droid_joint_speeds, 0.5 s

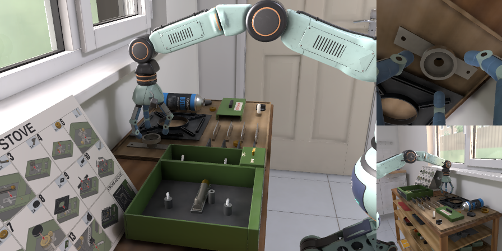R joints 0 49 49 0 71 0, 645 -1 67, 0 -1 -100, 100 1 0, 76, tips 0 -46 146, 39 23 147, -40 23 147. Torso joints 167. Base. Camera 267 1000 497, 23 -90 -37, -97 -24 -3

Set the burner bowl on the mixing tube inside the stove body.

[0.00, 0.04, 0.03, 0.00, -0.08, 0.00, 0.46, 0.000, 0.000, 0.000, 0.000, 0.000, 0.000, 0.000, 0.000, 0.000, 0.000, 0.000, 0.000, 0.000]
